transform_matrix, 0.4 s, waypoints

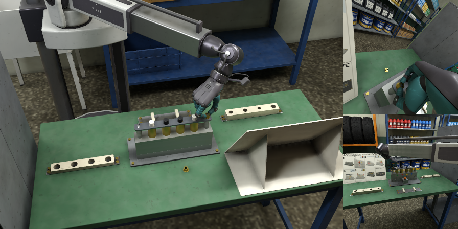R 642 432 148, 2 1 -100, 42 -91 0, 0, tips 17 34 104, 19 62 105, 7 32 71, -8 28 67, -17 30 57. Base. Camera 1531 130 1014, -72 14 -68, 21 98 -1
matrix: 0.908 0.419 0.015 0.642 0.419 -0.908 0.009 0.432 0.017 -0.002 -1.000 0.148; gripper: 0.000; thumb: 0.017 0.034 0.104; index: 0.019 0.062 0.105; middle: 0.007 0.032 0.071; ring: -0.008 0.028 0.067; little: -0.017 0.030 0.057
base: 0.000 0.000 0.000

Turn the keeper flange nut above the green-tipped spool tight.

matrix: 0.277 0.961 0.012 0.644 0.961 -0.277 0.012 0.430 0.015 0.008 -1.000 0.149; gripper: 0.004; thumb: 0.017 0.030 0.104; index: 0.019 0.065 0.105; middle: 0.007 0.032 0.072; little: -0.017 0.030 0.058
